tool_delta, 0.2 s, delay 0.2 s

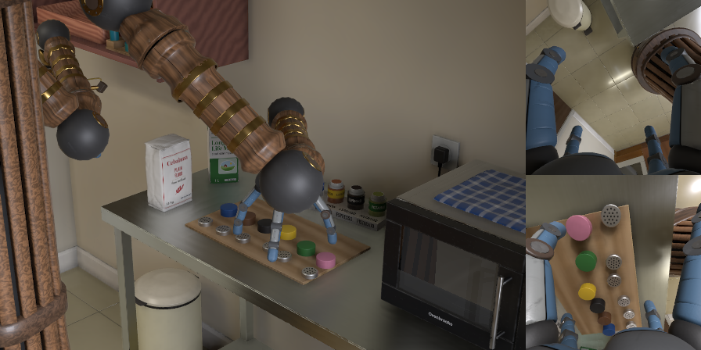R 50 915 1761, 0 100 0, -98 0 20, 195, tips 0 -109 179, 146 0 157, 0 108 179, -139 0 163. L -514 825 2089, 0 100 0, 86 0 -52, 195, tips 0 110 179, 110 0 179, 0 -110 179, -110 0 179. Camera 988, 0 40 92, 100 0 0

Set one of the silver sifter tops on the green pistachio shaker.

R501500511500500500468t500516500i500500500m500480500r494500494 L500500500500500500500
